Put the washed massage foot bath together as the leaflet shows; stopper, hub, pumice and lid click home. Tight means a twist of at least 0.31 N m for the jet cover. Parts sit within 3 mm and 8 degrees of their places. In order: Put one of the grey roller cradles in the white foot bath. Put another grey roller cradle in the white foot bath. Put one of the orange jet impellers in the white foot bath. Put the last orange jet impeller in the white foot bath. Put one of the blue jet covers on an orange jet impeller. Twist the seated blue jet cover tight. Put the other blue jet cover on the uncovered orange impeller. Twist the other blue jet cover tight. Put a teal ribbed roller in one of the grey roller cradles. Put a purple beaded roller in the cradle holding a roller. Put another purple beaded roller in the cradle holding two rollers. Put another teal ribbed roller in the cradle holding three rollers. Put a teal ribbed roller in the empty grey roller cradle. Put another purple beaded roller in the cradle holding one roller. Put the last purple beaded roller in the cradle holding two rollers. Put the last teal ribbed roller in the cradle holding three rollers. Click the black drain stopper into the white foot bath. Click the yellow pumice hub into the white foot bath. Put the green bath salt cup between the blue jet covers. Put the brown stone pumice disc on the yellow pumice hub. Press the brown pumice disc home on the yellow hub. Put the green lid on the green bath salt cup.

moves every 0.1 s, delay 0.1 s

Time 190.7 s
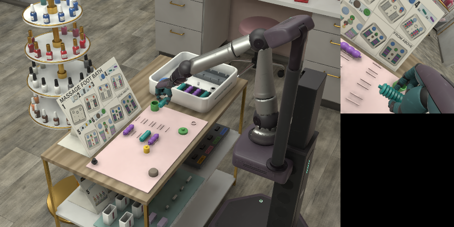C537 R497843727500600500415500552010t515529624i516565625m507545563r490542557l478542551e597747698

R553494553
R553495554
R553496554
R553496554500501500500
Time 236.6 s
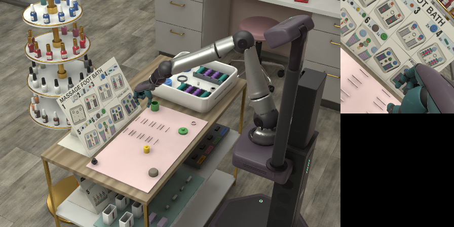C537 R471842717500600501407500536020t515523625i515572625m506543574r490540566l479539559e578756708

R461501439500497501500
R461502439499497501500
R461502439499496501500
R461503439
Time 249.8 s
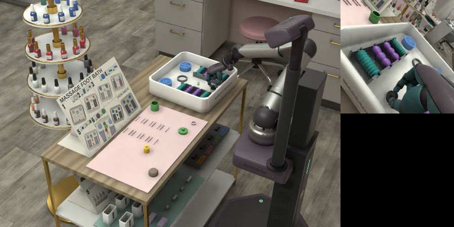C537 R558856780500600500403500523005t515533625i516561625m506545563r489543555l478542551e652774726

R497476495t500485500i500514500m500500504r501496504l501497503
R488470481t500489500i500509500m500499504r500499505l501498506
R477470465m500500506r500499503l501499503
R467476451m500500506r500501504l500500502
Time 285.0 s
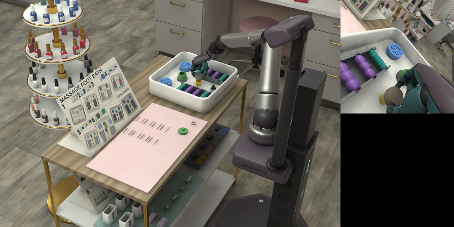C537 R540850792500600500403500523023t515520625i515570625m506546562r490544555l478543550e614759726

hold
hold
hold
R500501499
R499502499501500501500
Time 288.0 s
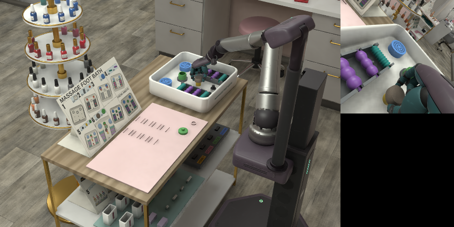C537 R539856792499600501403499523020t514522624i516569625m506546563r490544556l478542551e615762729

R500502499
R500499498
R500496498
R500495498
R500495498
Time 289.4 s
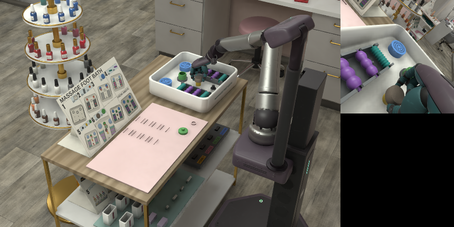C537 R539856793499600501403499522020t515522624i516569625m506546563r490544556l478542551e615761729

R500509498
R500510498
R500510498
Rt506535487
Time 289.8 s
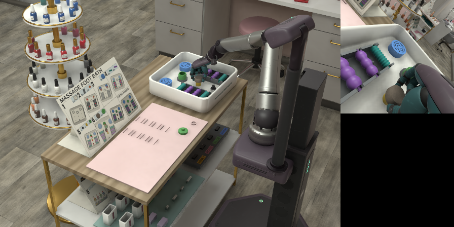C537 R539856793499600501403499523020t515522624i516569625m506546563r490544556l478542551e615762729

hold
hold
R500504498
R500499498
R500495498
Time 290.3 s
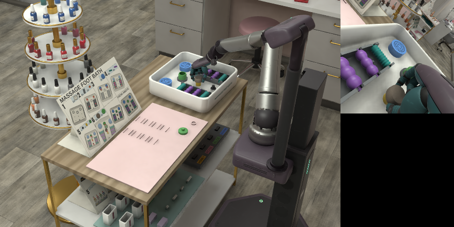C537 R539856793499600501403499523020t517522624i516569625m506546563r490544556l478542551e615762729

R500493498
R500493498
hold
hold
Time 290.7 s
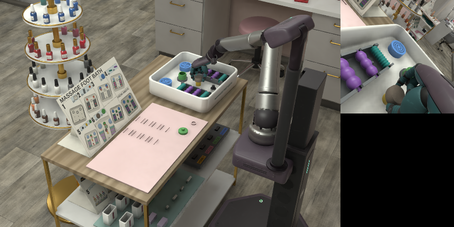C537 R539855793500600501403499523020t517522624i516569625m506546563r490544556l478542551e615761728

hold
hold
R500500498
R500503498
R500505498
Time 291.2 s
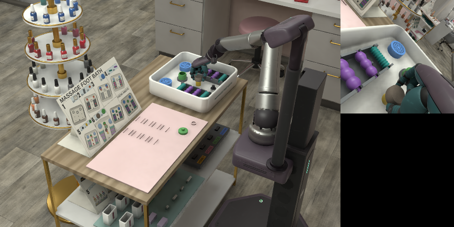C537 R539855793500600501403499523020t517522624i516569625m506546563r490544556l478542551e615761728

R500507498
R500508498
R500508498
R500510498
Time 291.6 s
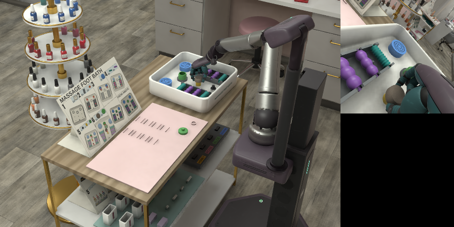C537 R539856793499600501403499523020t517522624i516569625m506546563r490544556l478542551e615762729

R500511498
R500511498
hold
Rt502535488i505467487
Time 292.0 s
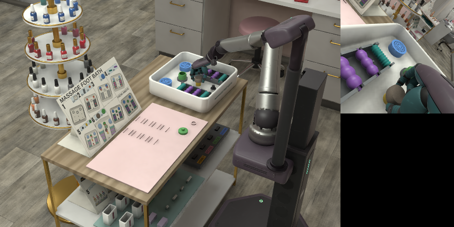C537 R539857793499600501403499523020t518522624i516569625m506546563r490544556l478542551e615762730

Rt501536486i505471488
R500499498i505472488
R500493499
R500489499t500536486
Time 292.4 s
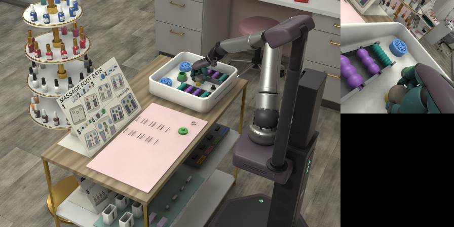C537 R539858792499600501403499523015t519524623i515563624m506546562r490544556l478542551e615762730

R500487499i505471488
R500487499i506470487
hold
hold
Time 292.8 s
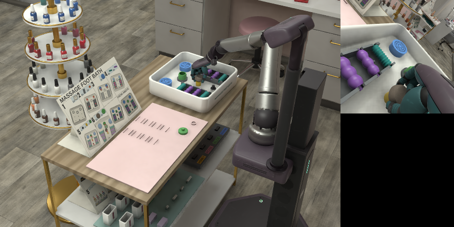C537 R539857792499600500403499522013t519526623i516564625m506546562r490544556l478542551e615762729

Rt500533487i505474489
Rt499530488i504478491
Rt498524492i502484495
Ri502484495
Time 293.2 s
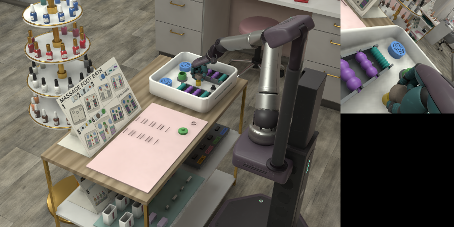C537 R539855792499600501403499522012t518526624i516560623m506546561r490544556l478542551e615761728

Rt499526492
R500492499t500526491
R500479498
R495468489
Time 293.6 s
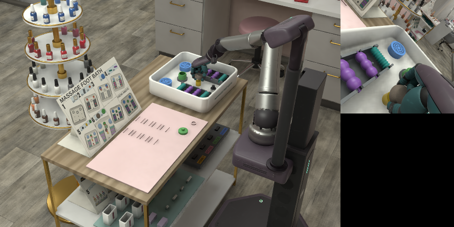C537 R539854792500600500403499523013t516525624i516561624m506546561r490544556l478542551e615761728

R487464472
R478470455
R472480442
R470490437
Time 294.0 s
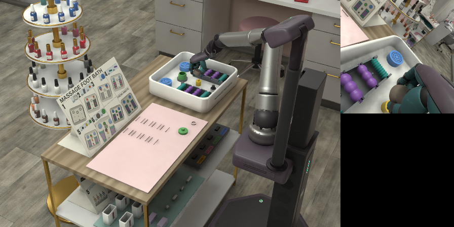C537 R535844786499600501403499522013t516526624i516561624m506546561r490544556l478542551e613756720

R469497434
R468501434499500500500
R468504433
R468507434
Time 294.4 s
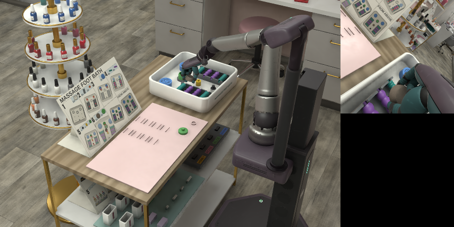C537 R525842766500600501403499523013t516526624i516561624m506546561r490544556l478542551e609750708

R469511434
R470516436
R471523437
R474532444500499500500
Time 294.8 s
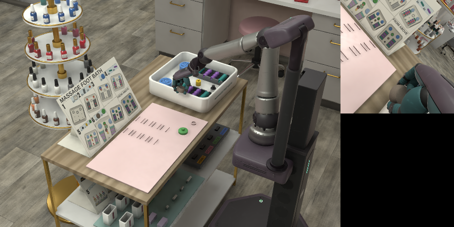C537 R514846745500600500403500523013t516526624i516561624m506546561r490544556l478542551e604748701

R478543453
R484547466
R491545480
R497534490500500500500t501529489i503480493
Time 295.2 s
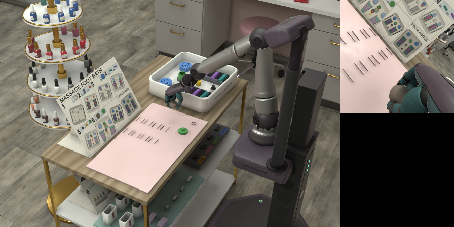C537 R505858730500600500402500522013t516526624i516561624m506546561r490544556l478542551e596749703

R500520496t501528490i503482494
Rt501526491i503484495
hold
hold
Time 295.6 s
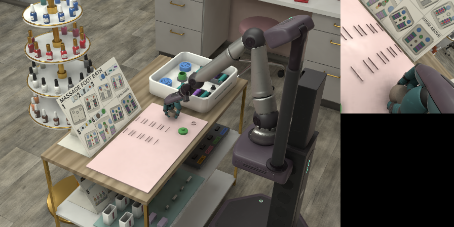C537 R504867727500600500402500522013t516526624i516561624m506546561r490544556l478542551e590751706

hold
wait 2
R501499501
R501500502
hold
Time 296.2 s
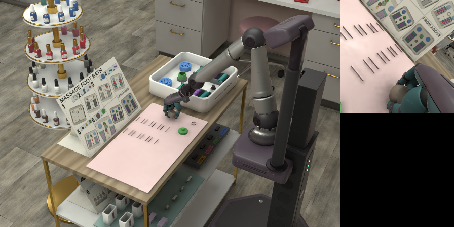C537 R504867727500600500402500522013t516526624i517561624m506546562r490544556l478542551e590751706

hold
R501499500
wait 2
Rt500514497i500492498
Rt499500500i500499500m500500501
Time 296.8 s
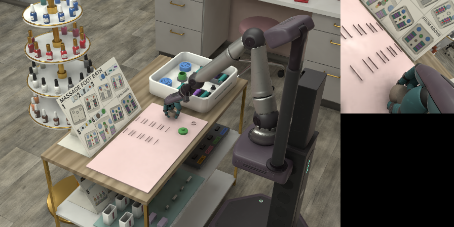C537 R504867728500600500402500522013t516526624i517561624m506546562r490544556l478542551e590751707

Rt500498500i500502500m500500501
Rt501497500i501503500m500501500
Rt500491499i500511500m500500502r500499502l500500501
Rt499484500i499520501m500498507r500498506l500500503
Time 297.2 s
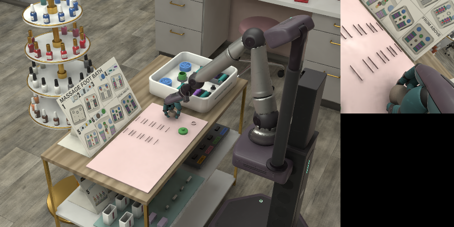C537 R504867728500600500402500522018t516522624i517564624m506546562r490544556l478542551e590751707

Rt499489500i499516501m500498507r500499504l501499503
Rt499495500m500500506r500497504l501498505
Rm500499505r500499504l501499503
Rt500501500m500499504r500499505l500500503
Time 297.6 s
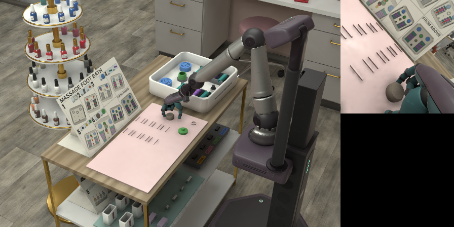C537 R504867728500600500402500522039t515509624i516583625m506544569r490541561l478540555e590751707

Ri499500500m500499503r500500502l500500502
Rr500500502
hold
Rl501500501
hold
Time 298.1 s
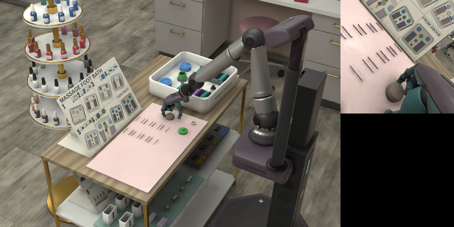C537 R504867728500600500402500522038t515510624i515583625m506543574r490540566l479540559e590751707

Rl501499501
hold
R499499500
R495498500
R494498499
hold
R498499499
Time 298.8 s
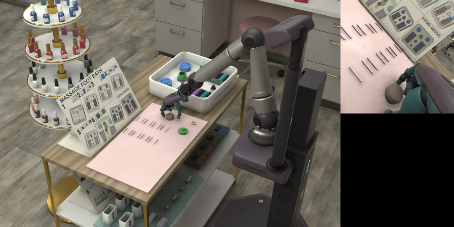C537 R503867728500600500402500522038t515510624i515583625m506543574r490540566l479539560e589752707

hold
hold
hold
Rt499505500i500495500
hold
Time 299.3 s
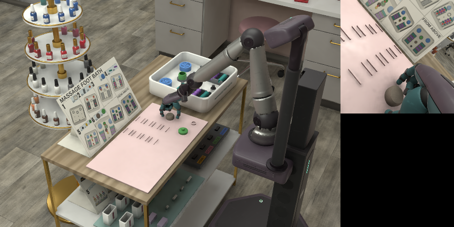C537 R502867727500600500402500522038t515510624i515583625m506543574r490540566l479539560e589752706

Rt500505500i500495500
Rt500504500i500495500
Ri500495500
Rt500503500i500495500
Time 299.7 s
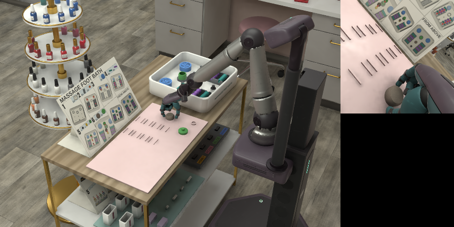C537 R502867727500600500402500522028t515517624i515576626m506543574r490540566l479539560e589752706

Rt500503500i500494500
Rt500504500i500494500
Rt501500500i500498499
Rt501508499i501492498m500500499r500500498l500500499
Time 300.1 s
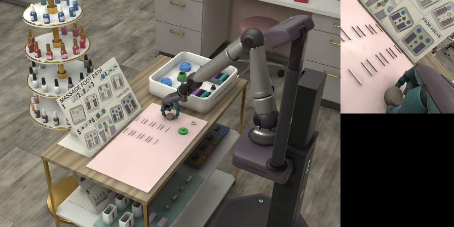C537 R502867727500600500402500522024t515518624i515572626m506543574r490540566l479539560e589752706

Rt501516497i502484496m500500497r500500497l500500497
Rt502521495i503481495r500500497l501500497
R501497500m500500497r500500497
R501486501t501520496i502481495m500500497r500500497l501501497
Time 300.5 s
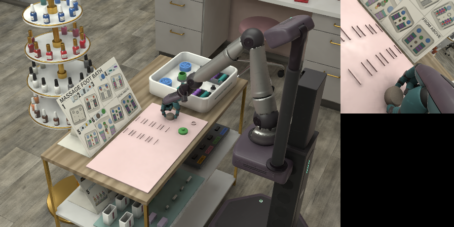C537 R502867727500600500402500522021t515520624i516570625m506543571r490540563l479539557e589752706

R502472503m500500497r500500497
R506457510t502520496m500500497r500500497l500500498
R511448519m500500497r500501497l500500498
R519450533
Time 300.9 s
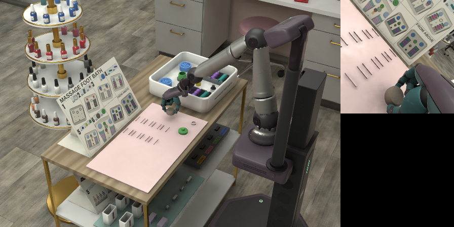C537 R503858729500600500402500522021t515520624i515570625m506543567r490540560l479540554e593750703

R525457544m500500497r500501498l500501498
R530468553
R532477558m500501498r500501498l500501499
R534486561
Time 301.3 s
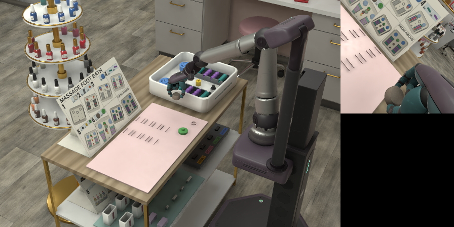C537 R511844743500600500402500522021t515521624i515570625m506543564r490541557l479541552e602747699

R535492562e515507524
R535496563m500501499r499501499l500501499
R536499563
R536502563
